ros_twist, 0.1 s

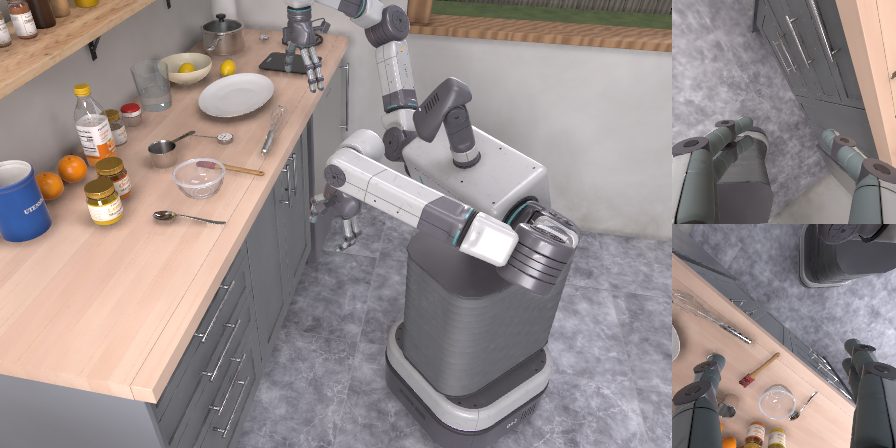R 403 -397 720, 0 0 -100, 0 100 0, 126, tips 0 -75 146, 12 74 147, -12 74 147. L 569 -7 532, 15 -27 -95, 20 -94 29, 75, tips 0 51 146, 12 -41 147, -12 -41 147. Camera 1087 818 1312, -43 -66 -61, -84 54 0

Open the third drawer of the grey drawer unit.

right_twist: {linear: {x: -0.001, y: 0.000, z: 0.000}, angular: {x: 0.00, y: 0.00, z: 0.00}}
right_gripper: {position: 0.126}
right_thumb: {thumb_x: 0.000, thumb_y: 0.000, thumb_z: 0.000}
right_index: {index_x: 0.000, index_y: 0.000, index_z: 0.000}
right_middle: {middle_x: 0.000, middle_y: 0.000, middle_z: 0.000}
left_twist: {linear: {x: 0.090, y: -0.015, z: -0.212}, angular: {x: -0.36, y: -0.16, z: 0.34}}
left_gripper: {position: 0.057}
left_thumb: {thumb_x: 0.000, thumb_y: -0.023, thumb_z: 0.000}
left_index: {index_x: 0.000, index_y: 0.031, index_z: 0.000}
left_middle: {middle_x: 0.000, middle_y: 0.031, middle_z: 0.000}
